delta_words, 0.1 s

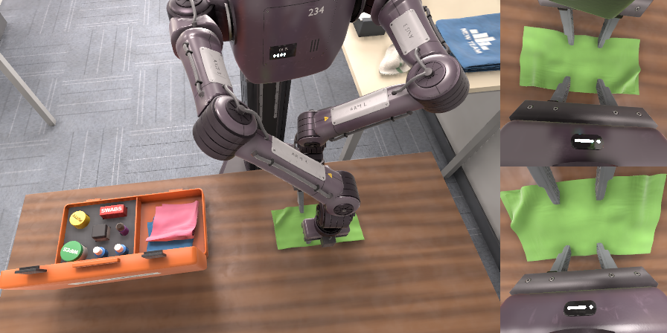R 177 925 307, 0 100 5, 99 0 12, 50. L 165 921 400, 6 82 -57, -99 0 -12, 50. Base. Camera 939, -1 86 51, 100 2 0

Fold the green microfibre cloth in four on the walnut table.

R down 4 away 1 L down 3 near 1 tipaway 0 B500500500
